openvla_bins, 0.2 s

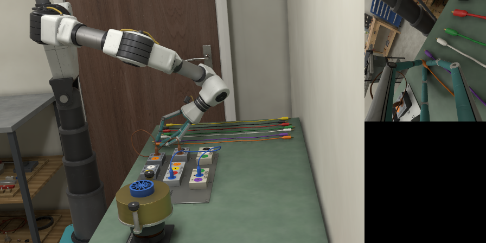R -78 78 1870, -69 66 30, 72 68 15, 12, tips 0 -16 199, 9 4 198, -10 3 198. Base. Camera 664, -11 -94 -31

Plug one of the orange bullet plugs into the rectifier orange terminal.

127 120 126 128 128 128 0 128 128 128 128 128 128 128 128 128 128 128 128
